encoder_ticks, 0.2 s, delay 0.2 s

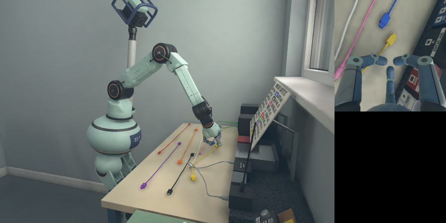R joints 13 45 97 -118 -40 110, 555 2 46, 25 50 -83, 96 0 29, 15, tips 0 -16 133, 13 8 133, -14 8 132. Torso joints 286. Base. Camera 692 -1206 487, -32 92 -21, 95 32 -3
2201,2563,3151,707,1589,3299,15,0,-16,133,13,8,133,-14,8,132,286,0,0,2048

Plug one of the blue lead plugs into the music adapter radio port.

2196,2571,3149,714,1584,3280,16,0,-16,133,13,8,133,-13,8,132,286,0,0,2048
